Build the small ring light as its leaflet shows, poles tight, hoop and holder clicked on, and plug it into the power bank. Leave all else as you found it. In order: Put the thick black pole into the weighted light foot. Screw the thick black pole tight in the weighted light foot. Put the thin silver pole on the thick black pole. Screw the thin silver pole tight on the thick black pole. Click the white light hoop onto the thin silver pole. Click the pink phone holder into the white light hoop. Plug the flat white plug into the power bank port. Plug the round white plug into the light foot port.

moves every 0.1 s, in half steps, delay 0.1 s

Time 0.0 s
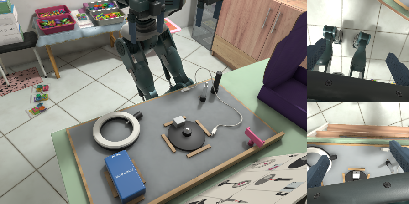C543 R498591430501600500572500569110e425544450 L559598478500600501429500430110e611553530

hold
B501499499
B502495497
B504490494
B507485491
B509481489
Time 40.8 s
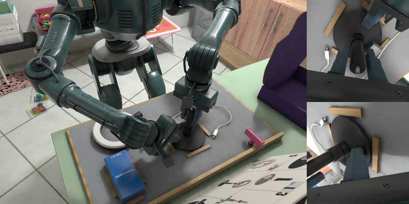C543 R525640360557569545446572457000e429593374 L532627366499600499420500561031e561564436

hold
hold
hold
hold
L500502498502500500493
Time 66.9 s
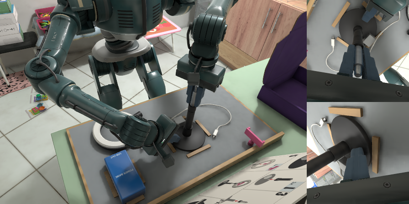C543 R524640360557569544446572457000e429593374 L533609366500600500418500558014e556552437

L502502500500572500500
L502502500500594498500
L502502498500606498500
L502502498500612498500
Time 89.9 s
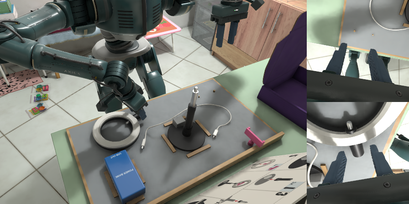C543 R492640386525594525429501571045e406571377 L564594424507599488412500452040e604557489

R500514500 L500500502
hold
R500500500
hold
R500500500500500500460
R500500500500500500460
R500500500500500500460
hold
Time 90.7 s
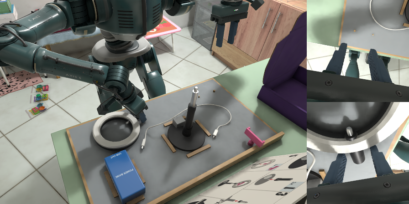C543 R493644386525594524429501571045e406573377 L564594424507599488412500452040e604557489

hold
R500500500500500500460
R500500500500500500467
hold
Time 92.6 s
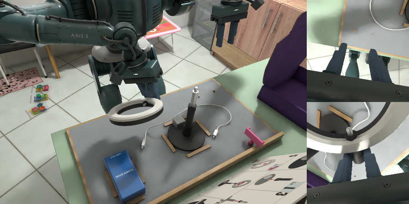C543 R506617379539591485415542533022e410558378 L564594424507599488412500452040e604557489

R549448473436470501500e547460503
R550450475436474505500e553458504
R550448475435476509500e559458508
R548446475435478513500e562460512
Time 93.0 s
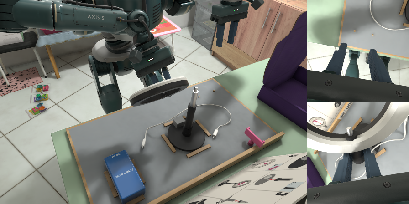C543 R517606374546576454413548491022e421550378 L564594424507599488412500452040e604557489

R548442475433480515500e564460515
R548444477434484519500e571460521
R546446479436488521500e571462525
R538454484448492520500e561468526
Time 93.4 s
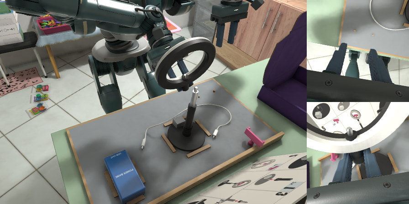C543 R527594368547552429412524459022e435541382 L564594424507599488412500452040e604557489

R527466487463496514500
R513482493479498508500
hold
R500500500
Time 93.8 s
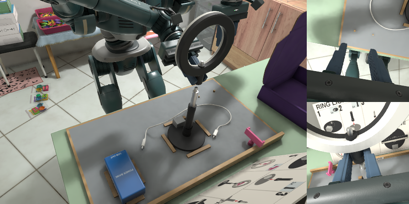C543 R534587366546534418412501452022e445537386 L564594424507599488412500452040e604557489

hold
hold
R498508500
R498516500
R498518500
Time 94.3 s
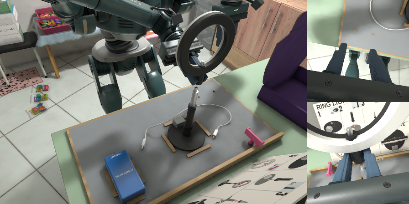C543 R534587366546534418413501452022e445537386 L564594424507599488412500452040e604557489

R500514500500498498500
R500508500
R498504500
R500508500
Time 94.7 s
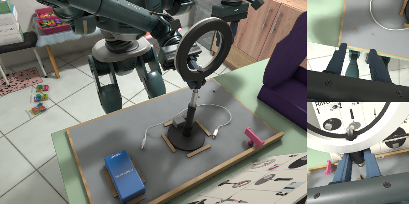C543 R533590366547534418413501451022e446538385 L564594424507599488412500452040e604557489

R500514500
R500516500
R500514500
R500508500
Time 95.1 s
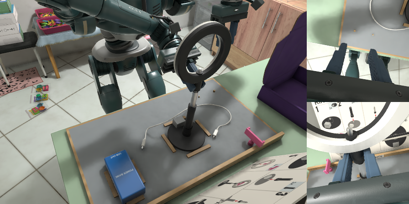C543 R533593366547534418413501451022e446540384 L564594424507599488412500452040e604557489

hold
hold
R500508500502500502500
R498516502
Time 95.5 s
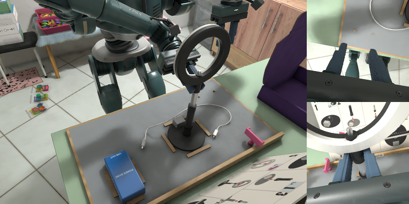C543 R533594366547534418413501451022e447540384 L564594424507599488412500452040e604557489

R498522502502500502500
R496530502504500504500
R496538504
R496544504507500505500
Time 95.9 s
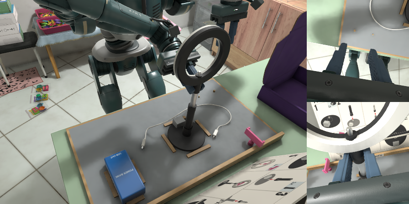C543 R533595366547533418413501451022e447541384 L564594424507599487412500452040e604557489

hold
hold
R496532502
R498520502509498507500
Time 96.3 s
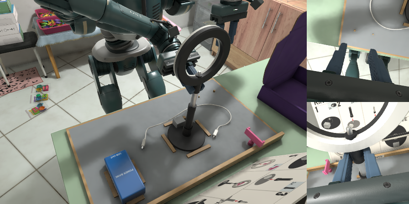C543 R533595366547531417413502451022e448542383 L564594425507599487412500452040e604557489

R498508502507498505500
R500500500504500504500
R500496500
hold
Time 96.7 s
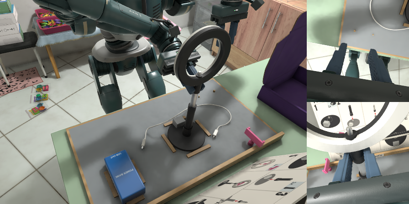C543 R533595365546533418413502451022e447541384 L564594424507599488412500452040e604557489

hold
R500496502500500500515 L504510481500498500485
R498496504 L512522461
R490500517 L519536436500500500500
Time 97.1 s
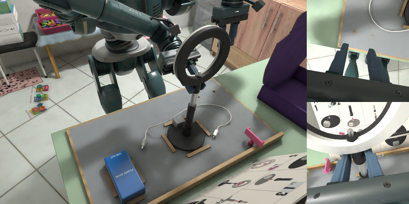C543 R533594366546534418413502451031e447541384 L565595421507599488413500451030e604558488

R478504535502500500500e497488506 L525546415
R455504545513506493500 L527554399
R432506543531512485500 L531556392498500498500
R413508517548522475500 L531558390e470520431
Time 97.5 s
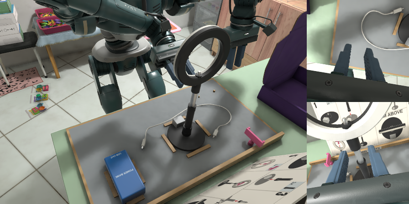C543 R526594373546538419412508454037e445539384 L570605403507599488412500452025e601562477

R405512492561534467500 L531558390496500498500e464520429
R402512482567540465500 L532558390
R404512482565544467500 L533558392
R402510482563550471500e385532514 L529554398498500498500
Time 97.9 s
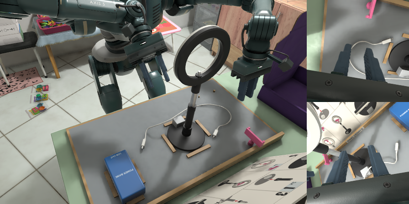C543 R506596372539562431411543489037e421545381 L577618379507599487413500452025e593567461

R402510482562554477500 L525546411
R402506482558558480500 L519534434
R402508484557562484500 L513524456
R402506486553564488500 L508512477
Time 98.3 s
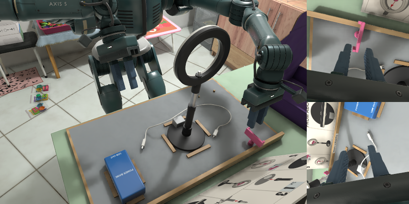C543 R484598368527583451427551546037e397552385 L582627362508599487412500452025e579573446

R402506484551566492500 L503504492498500498500
R404504486548566497500 L500498498
R410504487542564502500
R428502490533552505500e478506516
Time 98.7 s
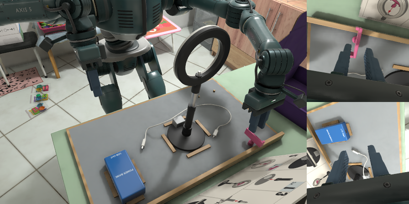C543 R463599365513596476464527589037e384560391 L582628360508599486412500452025e576574443

R451502493521536506500
R475500497511518505500
hold
hold
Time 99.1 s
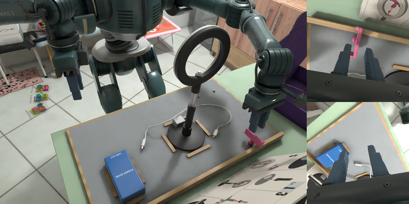C543 R454599364507599488485513598037e381561393 L582628360508599486412500452025e576574443

R502500500498500500500
hold
R500500500
L500502500
L502512498
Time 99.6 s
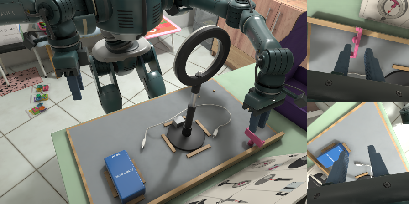C543 R454599364506599487485514598037e381561393 L582628360508599486412500452025e576574443

L502524498
L504536496
L504542496
L502538496
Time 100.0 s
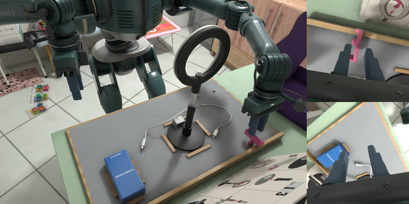C543 R454599364506599487485514598037e381561393 L583631360508599486412500452025e576576443

L502526498
L500512498
L500502498
hold
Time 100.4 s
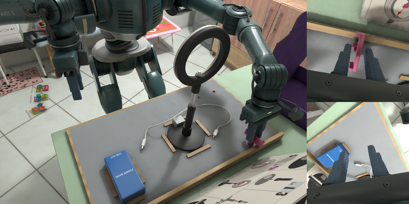C543 R454599364506599487485514598037e381561393 L583638359508599486412500452025e575579442

hold
L500500500500500500475
hold
hold
hold
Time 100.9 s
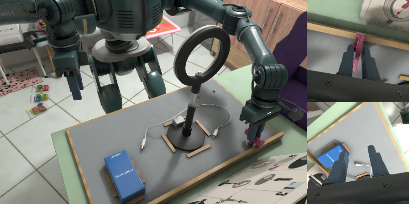C543 R454599364506599487485514598037e381561393 L583638359508599486412500452011e574579442

hold
hold
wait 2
L500482502500498500500
L500464504500490500500
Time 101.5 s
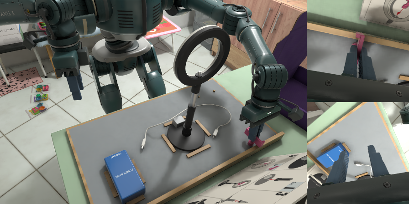C543 R454599363506599487485514598037e381561393 L583638359508599486413501452005e574579442

L499462514500460502500
L499476524502428504500
L499494530504412504500
L499508532502406502500
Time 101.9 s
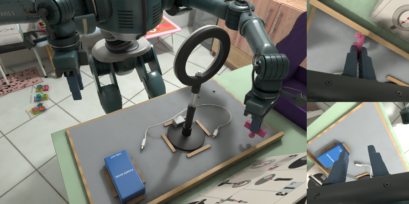C543 R454599364506599487485514598037e381561393 L583632362511599489430500428005e576575443

L500518534500402498500
L499520532500408496500
L498526522500438498500
L499530510500468498500
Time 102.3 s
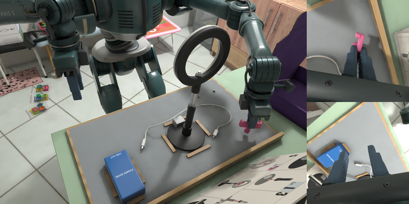C543 R454599364506599487485514598037e381561393 L583635369516599499492501400005e578576444

L500520504
hold
L500502500500500500500
hold
L500502500500500500540
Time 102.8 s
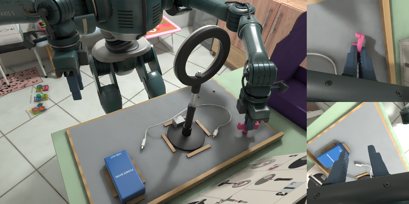C543 R454599364506599487485514598037e381561393 L583638371517598502506501400005e578577444

L500502500500500500540
L500500500500500500540
L500498500500500500540
L500498500500500500540
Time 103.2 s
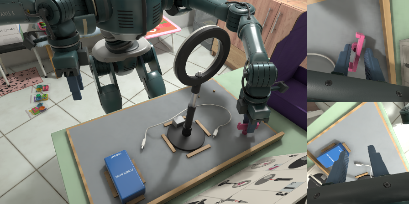C543 R454599363506599487485514598037e381561393 L583639371517598502507501400030e578578444

L500500500500500500540
L500500500500500500540
hold
hold
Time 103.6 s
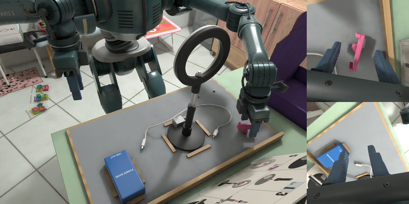C543 R454599364506599487485514598037e381561393 L583639371517598502507501400066e578577444

hold
hold
hold
L500498500
L500482500
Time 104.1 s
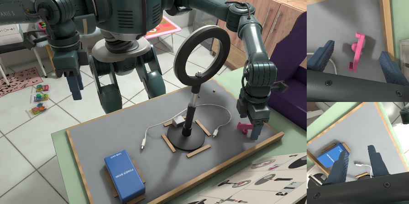C543 R454599364506599487485514598037e381561393 L583639371517598502507501400083e578577444

L500464500498504500500
L500454502492524501500
L501458506486546499500
L501474510480564498500
